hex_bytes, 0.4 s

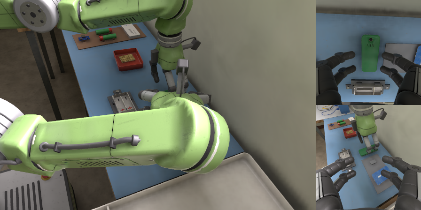R 53 374 386, 3 57 82, 100 0 -3, 59, tips 19 -38 139, 18 38 139, -18 37 139, -18 -38 139. L 54 473 550, 5 100 0, 41 -2 -91, 56, tips 18 36 136, 18 -36 136, -18 -36 136, -18 36 136. Base. Camera 513, 4 71 71, 100 -5 0

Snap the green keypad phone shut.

8047F77FC80080080086B8008008008008008008008008008008008007016A05B0815C728198F0800800800800800800800800800800800800800800800
